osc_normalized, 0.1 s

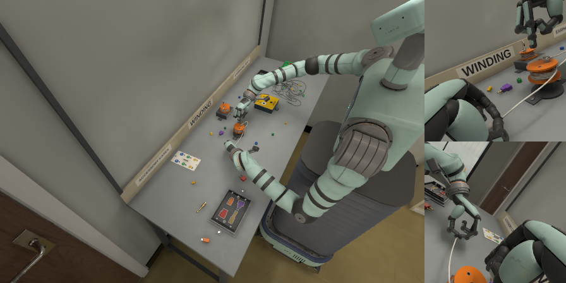R 497 3 99, -7 42 -91, 32 87 38, 0, tips 19 39 69, 14 44 106, 5 37 65. L 467 122 28, 14 -53 -84, -95 17 -26, 0, tips 15 -32 90, 16 -44 91, 6 -37 57. Base. Camera 163 737 906, 36 -52 -77, -85 -53 -3

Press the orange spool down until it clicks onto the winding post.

[0.001, -0.007, -0.046, 0.000, 0.000, 0.000, 1.00, 0.000, 0.000, 0.000, 0.000, -0.009, -0.003, 0.000, 0.000, 0.000, 0.000, 0.000, 0.000, 0.000, 0.000, 0.000, 1.00, 0.000, 0.000, 0.000, 0.000, 0.000, 0.000, 0.000, 0.000, 0.000, 0.000, 0.000, 0.000]
